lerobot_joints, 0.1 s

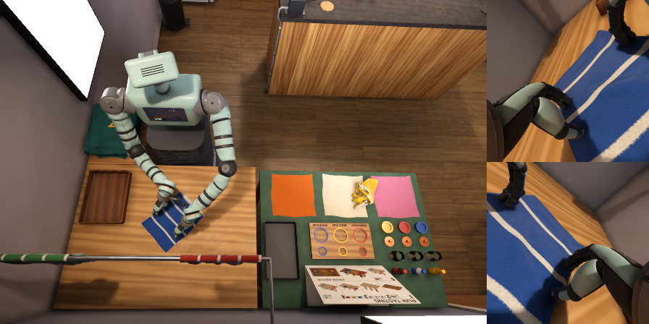R joints 28 -1 -36 82 19 -121 125, 462 -67 16, 0 0 -100, 72 -70 0, 44, tips 12 11 105, 18 67 105, 4 68 105. L joints 67 27 -85 60 81 -32 16, 574 51 17, 0 1 -100, -72 70 1, 44, tips 13 -11 105, 18 -68 105, 3 -68 105. Torso joints 315. Base. Camera 756 319 1495, -37 4 -93, 0 100 4
{"right_j1.pos": 27.8, "right_j2.pos": -0.8, "right_j3.pos": -36.0, "right_j4.pos": 82.5, "right_j5.pos": 18.6, "right_j6.pos": -121.4, "right_j7.pos": 124.6, "right_grip.pos": 54, "right_thumb_x.pos": 12.3, "right_thumb_y.pos": 11.2, "right_thumb_z.pos": 104.6, "right_index_x.pos": 18.2, "right_index_y.pos": 67.4, "right_index_z.pos": 105.2, "right_middle_x.pos": 3.6, "right_middle_y.pos": 67.9, "right_middle_z.pos": 105.4, "left_j1.pos": 66.9, "left_j2.pos": 27.5, "left_j3.pos": -85.1, "left_j4.pos": 59.7, "left_j5.pos": 81.3, "left_j6.pos": -31.9, "left_j7.pos": 16.1, "left_grip.pos": 55, "left_thumb_x.pos": 12.6, "left_thumb_y.pos": -10.9, "left_thumb_z.pos": 104.6, "left_index_x.pos": 18.1, "left_index_y.pos": -67.6, "left_index_z.pos": 105.5, "left_middle_x.pos": 3.2, "left_middle_y.pos": -67.8, "left_middle_z.pos": 105.5, "t1.pos": 315.2, "forward.pos": 0.0, "left.pos": 0.0, "turn_left.pos": 0.0}

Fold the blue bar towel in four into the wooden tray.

{"right_j1.pos": 27.8, "right_j2.pos": -0.6, "right_j3.pos": -36.3, "right_j4.pos": 81.6, "right_j5.pos": 18.4, "right_j6.pos": -120.2, "right_j7.pos": 124.6, "right_grip.pos": 55, "right_thumb_x.pos": 12.4, "right_thumb_y.pos": 11.7, "right_thumb_z.pos": 104.6, "right_index_x.pos": 18.1, "right_index_y.pos": 67.4, "right_index_z.pos": 105.2, "right_middle_x.pos": 3.6, "right_middle_y.pos": 67.8, "right_middle_z.pos": 105.4, "left_j1.pos": 66.5, "left_j2.pos": 27.0, "left_j3.pos": -85.0, "left_j4.pos": 58.7, "left_j5.pos": 81.6, "left_j6.pos": -31.5, "left_j7.pos": 15.1, "left_grip.pos": 55, "left_thumb_x.pos": 12.7, "left_thumb_y.pos": -11.1, "left_thumb_z.pos": 104.6, "left_index_x.pos": 18.1, "left_index_y.pos": -67.3, "left_index_z.pos": 105.5, "left_middle_x.pos": 3.2, "left_middle_y.pos": -67.6, "left_middle_z.pos": 105.5, "t1.pos": 315.2, "forward.pos": 0.0, "left.pos": 0.0, "turn_left.pos": 0.0}
